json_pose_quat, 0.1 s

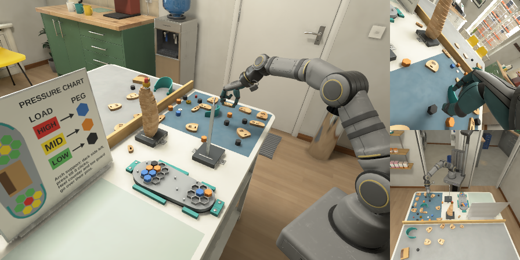R 651 -42 112, 0 0 -100, 87 50 1, 21, tips 13 16 104, 13 63 106, 6 36 62. Base. Camera 38 621 596, 63 -51 -58, -59 -81 7
{"arm": {"position": [0.651, -0.042, 0.112], "rotation": [0.001, 0.501, 0.865, 0.003], "gripper": 0.021, "thumb": [0.013, 0.016, 0.104], "index": [0.013, 0.063, 0.106], "middle": [0.006, 0.036, 0.062]}, "base": [0.000, 0.000, 0.000]}

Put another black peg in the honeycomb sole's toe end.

{"arm": {"position": [0.651, -0.053, 0.065], "rotation": [0.001, 0.497, 0.868, 0.001]}, "base": [0.000, 0.000, -0.001]}
